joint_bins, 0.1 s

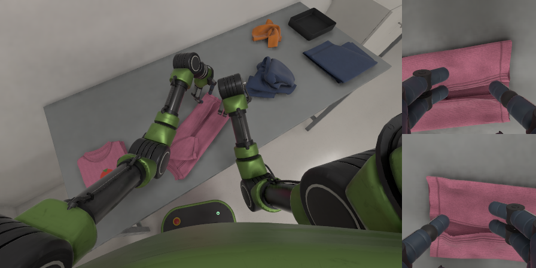R joints -6 6 114 -22 -84 -144, 545 -206 74, 5 6 -100, -84 55 -1, 44, tips 0 -31 145, 12 30 147, -12 30 147. L joints -28 35 70 24 -72 150, 623 -128 74, -6 -5 -100, 51 -86 1, 45, tips 0 32 145, 12 -31 147, -12 -31 147. Torso joints 587. Base. Camera 95 -12 772, 43 -8 -90, -18 -98 0

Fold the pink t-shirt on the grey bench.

129 128 122 127 133 129 89 128 128 128 128 128 128 128 128 128 128 130 119 128 135 126 91 128 128 128 128 128 128 128 128 128 128 128 128 128
